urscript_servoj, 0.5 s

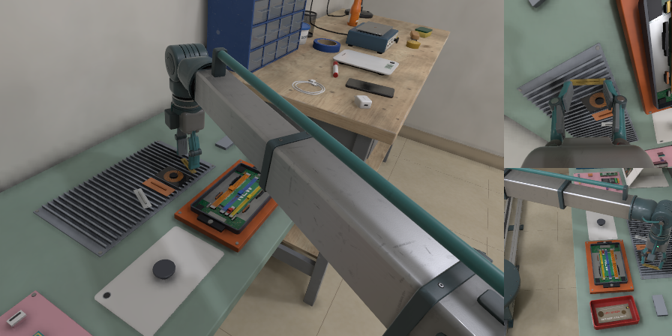R joints 27 93 216 216 0 -93 -92, 844 -401 35, 0 0 -100, -91 42 0, 52. Torso joints 527. Camera 403 129 509, 37 -72 -58, -85 -51 10
servoj([0.4672, 1.6253, 0.216, 0.216, -0.0007, -1.6288, -1.6019])
rq_move(117)
set_torso([0.527])

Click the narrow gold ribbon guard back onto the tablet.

servoj([0.4672, 1.6099, 0.216, 0.216, -0.0007, -1.6134, -1.6013])
